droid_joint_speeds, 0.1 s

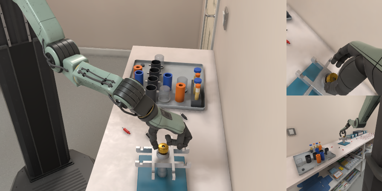R joints -11 40 59 30 -77 -54, 735 242 149, 0 0 -100, 44 90 0, 58, tips 19 17 149, 31 95 150, 9 95 150, -13 49 79. Torso joints 817. Base. Camera 1317 -233 883, -68 44 -58, 54 84 0

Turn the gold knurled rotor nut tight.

[-0.12, 0.15, -0.29, 0.00, 0.12, -0.07, 0.50, 0.000, 0.000, 0.000, 0.000, 0.000, 0.000, 0.000, 0.000, 0.000, 0.000, 0.000, 0.000, 0.000, 0.000, 0.000, 0.00]
